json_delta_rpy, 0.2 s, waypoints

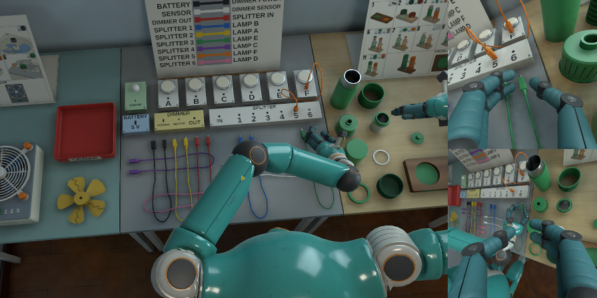R 438 -361 286, 33 47 -82, 16 -88 -44, 21, tips 0 -19 145, 12 18 146, -12 19 147. L 504 -207 34, 83 8 -55, -16 -92 -37, 21, tips 0 19 145, 12 -18 147, -12 -18 147. Base. Camera -16 144 1270, 37 -4 -93, -9 -100 0

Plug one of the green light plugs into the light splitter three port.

{"right": {"position": {"x": 0.2, "y": 0.1, "z": -0.1}, "grip": 0.16, "thumb": {"thumb_x": 0.0, "thumb_y": -0.1, "thumb_z": 0.0}, "index": {"index_x": 0.0, "index_y": -0.4, "index_z": 0.1}}, "left": {"position": {"x": 4.3, "y": 1.7, "z": -10.0}, "rotation": {"roll": -0.1, "pitch": 0.0, "yaw": 0.1}, "grip": 0.12, "thumb": {"thumb_x": 0.0, "thumb_y": -3.0, "thumb_z": -0.5}, "index": {"index_x": 0.0, "index_y": 3.0, "index_z": -0.5}, "middle": {"middle_x": 0.0, "middle_y": 3.0, "middle_z": -0.5}}, "base": {"forward": 0.0, "left": 0.1, "turn_left": 0.0}}
